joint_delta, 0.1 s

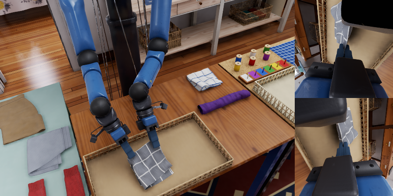R joints -8 21 74 19 -61 -104, 661 -64 81, 51 36 -78, 78 20 60, 2. L joints -25 21 75 -24 -68 -47, 635 40 81, 58 14 -80, -77 -20 -60, 7. Torso joints 717. Base. Camera 1174 -28 872, -71 7 -70, 17 98 -7

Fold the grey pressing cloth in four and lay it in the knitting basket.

R500489505498496502499 L495493500503497506501
